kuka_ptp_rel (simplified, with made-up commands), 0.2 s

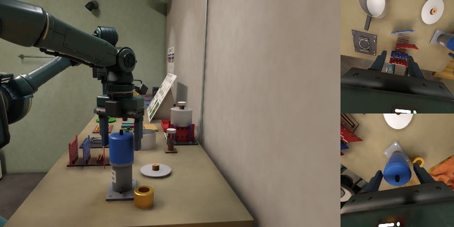R joints 135 15 -131 85 -43 75 163, 482 -90 974, 0 -1 -100, 90 -43 0, 84. L joints 129 36 -102 97 -58 98 -120, 420 148 1047, 0 0 -100, 1 -100 0, 56. Torso joints 266. Base. Camera 541 -732 1181, 10 98 -20, 99 -10 2

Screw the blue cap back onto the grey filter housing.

R: PTP_REL {A1 2.34, A2 0.11, A3 1.47, A4 -3.31, A5 1.71, A6 5.12, A7 -1.38}
